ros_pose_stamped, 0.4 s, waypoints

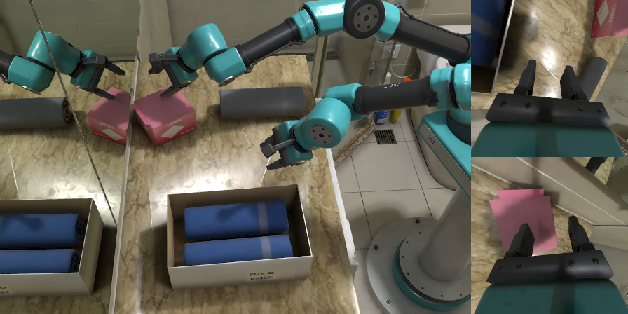R 924 -427 150, 65 -27 -71, 17 -86 47, 62. L 738 -90 149, 48 -37 -80, -4 -92 40, 45. Camera 1064 587 1093, -20 -58 -79, -94 34 -1
right_pose: {position: {x: 0.9241, y: -0.4274, z: 0.1498}, orientation: {x: 0.912, y: 0.162, z: 0.318, w: 0.203}}
right_gripper: {position: 0.0615}
left_pose: {position: {x: 0.7377, y: -0.0902, z: 0.1488}, orientation: {x: 0.947, y: 0.030, z: 0.247, w: 0.204}}
left_gripper: {position: 0.0446}

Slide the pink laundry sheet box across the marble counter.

right_pose: {position: {x: 0.9366, y: -0.4280, z: 0.1260}, orientation: {x: 0.912, y: 0.163, z: 0.318, w: 0.203}}
left_pose: {position: {x: 0.7378, y: -0.0900, z: 0.1487}, orientation: {x: 0.947, y: 0.030, z: 0.246, w: 0.204}}
